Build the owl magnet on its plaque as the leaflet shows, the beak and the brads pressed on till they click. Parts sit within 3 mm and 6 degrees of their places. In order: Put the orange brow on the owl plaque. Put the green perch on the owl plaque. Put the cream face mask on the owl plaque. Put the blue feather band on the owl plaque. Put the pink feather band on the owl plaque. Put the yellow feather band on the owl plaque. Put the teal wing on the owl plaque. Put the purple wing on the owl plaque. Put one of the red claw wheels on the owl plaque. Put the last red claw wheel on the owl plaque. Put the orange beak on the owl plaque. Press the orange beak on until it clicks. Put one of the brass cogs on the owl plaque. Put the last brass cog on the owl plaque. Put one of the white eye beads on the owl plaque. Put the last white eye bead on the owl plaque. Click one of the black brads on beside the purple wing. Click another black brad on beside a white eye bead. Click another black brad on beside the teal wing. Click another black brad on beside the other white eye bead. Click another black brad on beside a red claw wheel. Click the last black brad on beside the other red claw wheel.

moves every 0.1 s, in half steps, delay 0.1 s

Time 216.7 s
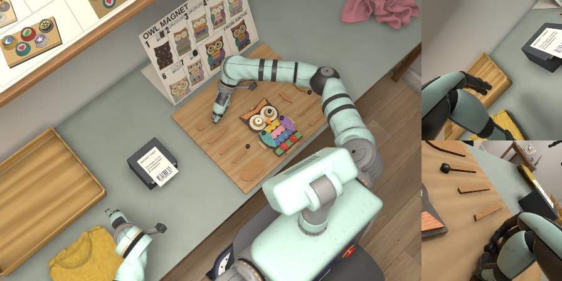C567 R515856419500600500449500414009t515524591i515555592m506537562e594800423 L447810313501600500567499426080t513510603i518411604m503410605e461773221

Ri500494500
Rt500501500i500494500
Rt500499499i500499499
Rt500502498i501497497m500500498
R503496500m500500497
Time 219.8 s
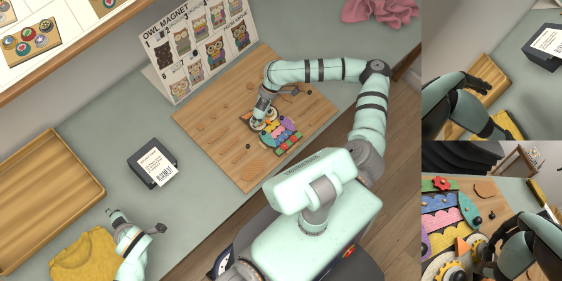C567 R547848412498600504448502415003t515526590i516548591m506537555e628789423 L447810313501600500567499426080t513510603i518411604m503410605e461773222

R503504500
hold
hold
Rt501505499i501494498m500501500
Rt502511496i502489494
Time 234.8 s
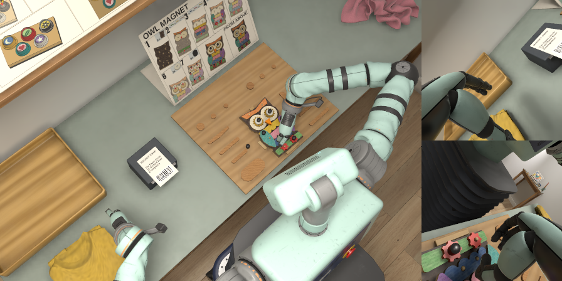C567 R564844395497600496467495406013t514521590i514558591m505537562e644781417 L447810313500600499567499426080t513510603i518411604m503410605e461773222

R420496484506426499500
R426496483506428499500
R435498484506438499500
R445502487504448501500
R462512492503460502500
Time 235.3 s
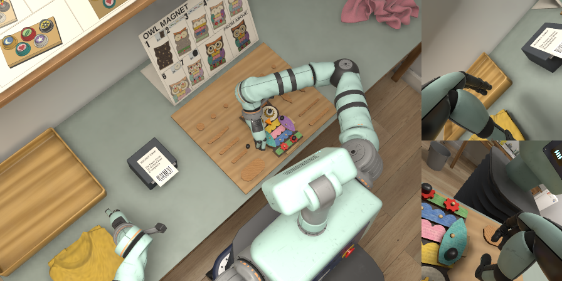C567 R544845391501600499531498405013t514521590i514558591m505537562e607793426 L447810313501600500567499426080t513510603i518411604m503410605e461773222

R474520495503472502500
R485520497502484501500
R497516498
R501508498
hold
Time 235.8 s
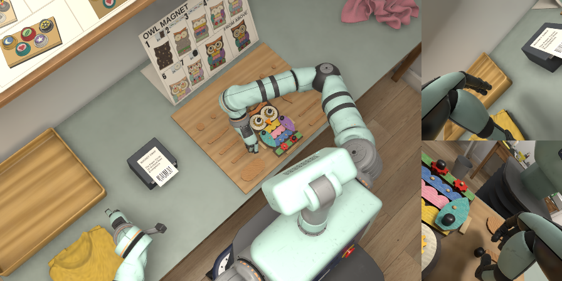C567 R538850390500600500549500413013t514521590i514558591m505537562e594797424 L447810313501600500567499426080t513510603i518411604m503410605e461773222

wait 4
R504496501
hold
hold
hold
R502502501500498500500
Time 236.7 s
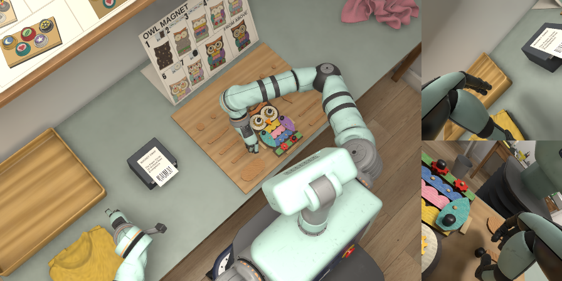C567 R538850390500600500548500412013t514521590i514558591m505537562e594797424 L447810313501600500567499426080t513510603i518411604m503410605e461773222

R503508500
R501516498
R503520500
R503518500
R503512500
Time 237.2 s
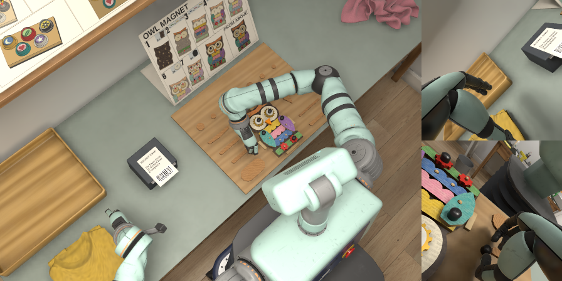C567 R538854390500600500549500413013t514521590i514558591m505537562e594799424 L447810313501600500567499426080t513510603i518411604m503410605e461773222

hold
hold
R501498498t500503500i500498500
Rt501505500i501495500
hold
Ri500495500
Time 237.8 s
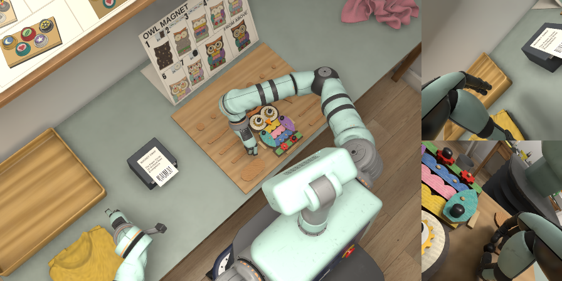C567 R538856390500600500549500413008t514524591i515555591m505537562e594801423 L447810313501600500567499426080t513510603i518411604m503410605e461773222

Ri500495500
Rt500501500i500495500
Rt500502500i501495500
Rt500500499i500499499
Rt500502498i500498498m500500497
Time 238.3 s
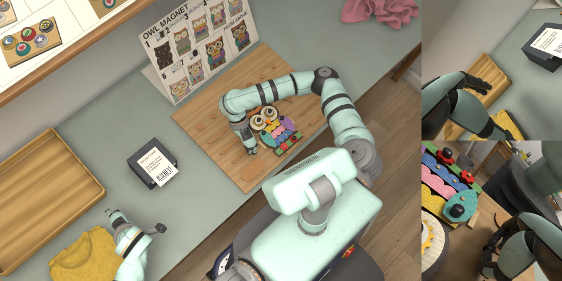C567 R538856390500600500549500413004t515526591i515549592m505537562e594801423 L447810313501600500567499426080t513510603i518411604m503410605e461773222

hold
R503496500t501504499i501496499
R503490500m500500497
R503484500
R503480500t500504499m500500497
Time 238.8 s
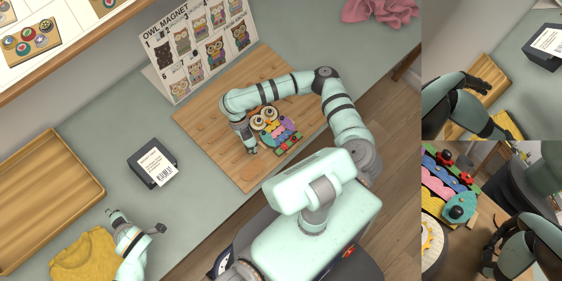C567 R538854390500600500549500413004t515526590i516549592m505537558e594800423 L447810313501600500567499426080t513510603i518411604m503410605e461773222

R506476499i500496498m500500497
R520466500
R538460498
R565466496
R588476495500502500500
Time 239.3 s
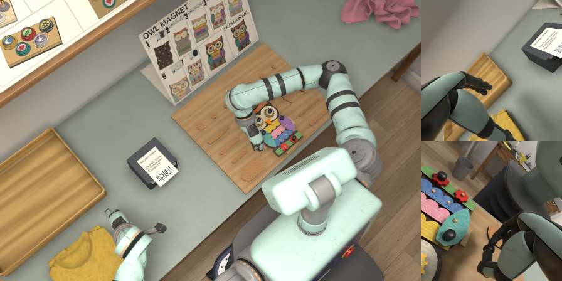C567 R544846390500600500549501413003t515527590i515549592m505537555e598795425 L447810313501600500567499426080t513510603i518411604m503410605e461773222

R592488496
R587496497498502499500
R572504496
R555508496
R531512498
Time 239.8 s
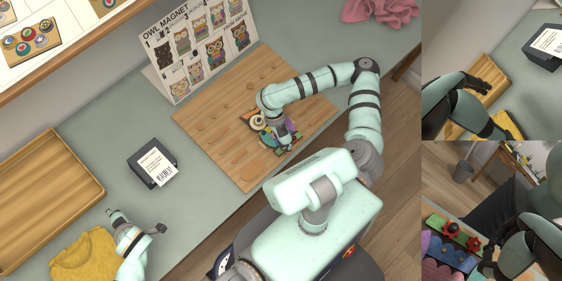C567 R566845389499600500548501412003t515527590i515549592m505537555e620790425 L447810313501600500567499426080t513510603i518411604m503410605e461773221

R513512499
R504506498
hold
hold
R501502498500502497500
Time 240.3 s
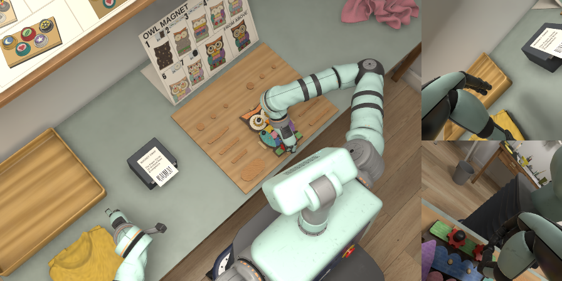C567 R569847389500600500548500412003t515527590i515549592m505537555e624790424 L447810313501600500567499426080t513510603i518411604m503410605e461773222

R501504498498502496500
R500504500497500498500
R500504500
R501504498498500499500
R503504500
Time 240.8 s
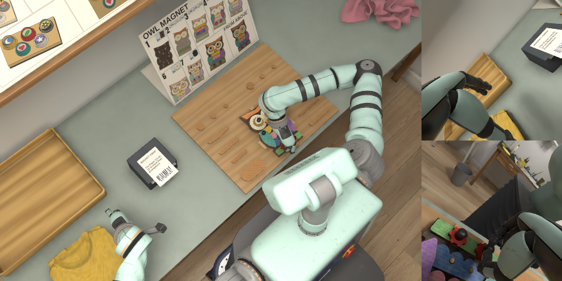C567 R569849389502600498547497412003t515527590i515549592m505537555e623791424 L447810313501600500567499426080t513510603i518411604m503410605e461773222

R503504500
R501502498
hold
hold
Rt501506498i501494497m500501500
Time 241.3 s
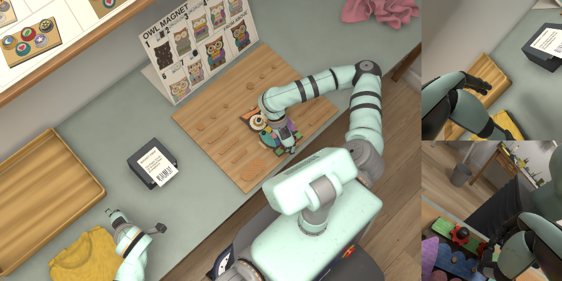C567 R569850389502600498547497412003t515527590i515549592m505537555e623792424 L447810313501600500567499426080t513510603i518411604m503410605e461773222

R503500500t502512495i502489494
R503504500t503518490i504484489
R500508500i504483488m500500499
R502510501t502519489
R503514500t502519490
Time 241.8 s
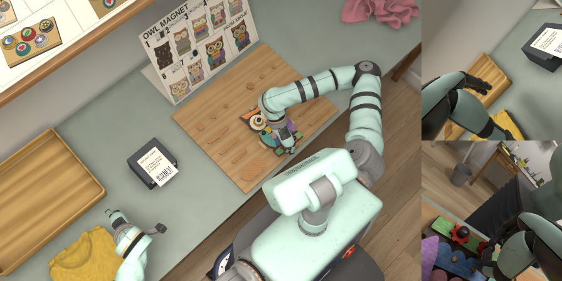C567 R568851388502600498547497412003t516527590i515549591m505537554e623793424 L447810313501600500567499426080t513510603i518411604m503410605e461773222

Rm500500499
Rt501519490
R504506501
R504500501
R504494501
R503492500
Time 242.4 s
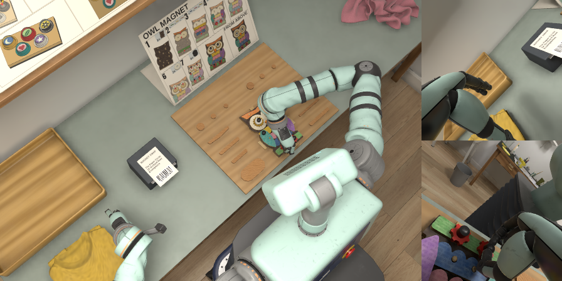C567 R568851388502600498547497412003t516527590i515548591m505537553e623793424 L447810313501600500567499426080t513510603i518411604m503410605e461773222

R503492500
hold
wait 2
R501496498
R501498498
R501500498
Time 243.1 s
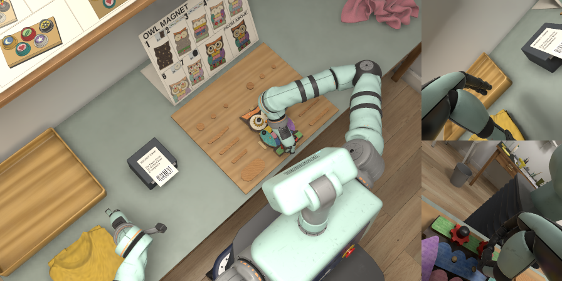C567 R569850389502600498547497412003t516527591i515549591m505537553e623792424 L447810313501600500567499426080t513510603i518411604m503410605e461773222

R501500498t501510495i502490495
Rt500499500i500499500
Ri500501500
Rt500498500i500502500
Rt500498500i500502500
Rt500497500i500503500
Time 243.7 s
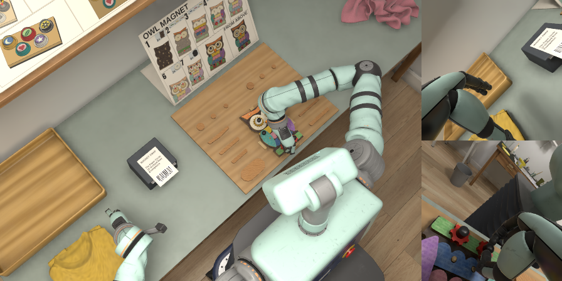C567 R569850389502600498547497412006t516525591i515550592m505537553e623792424 L447810313501600500567499426080t513510603i518411604m503410605e461773222

Rt499496500i499504500
Rt499499500i499504500m500499503
Rm500500505
Rm500500505
Rm500500505
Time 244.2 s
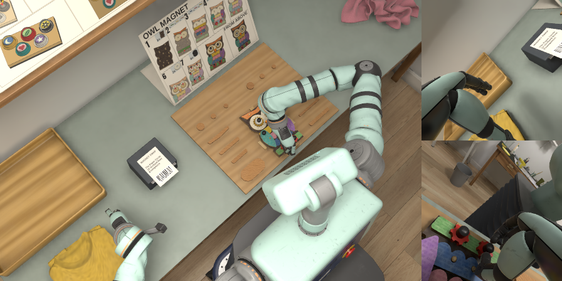C567 R569851389502600498547497412011t515523591i514555592m505537557e623792424 L447810313501600500567499426080t513510603i518411604m503410605e461773222

Rm500500504
Rm500500503
Rm500500502
R503494500
R503484500
R501476498
